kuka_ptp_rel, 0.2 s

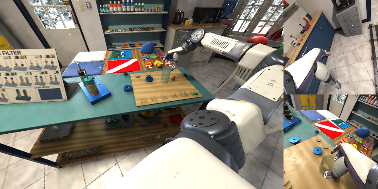R joints 50 108 -50 88 126 -58 -7, 426 -590 136, 4 34 -94, 99 -13 -1, 47, tips 15 4 124, 15 89 126, 6 44 74, -10 40 66, -22 39 60. L joints 83 135 -59 105 67 -98 61, 101 730 205, -1 0 -100, 12 -99 0, 96, tips 15 12 123, 21 -106 124, 4 -106 125, -13 -107 122, -28 -104 102. Torso joints 531. Base. Head -43 44. Camera 111 -57 446, 53 -49 -70, -68 -73 0

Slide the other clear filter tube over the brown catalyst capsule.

R: PTP_REL {A1 0.08, A2 -0.38, A3 -1.99, A4 0.04, A5 0.37, A6 1.66, A7 -1.00}
L: PTP_REL {A1 -0.13, A2 -0.13, A3 0.14, A4 0.14, A5 -0.02, A6 -0.18, A7 0.21}
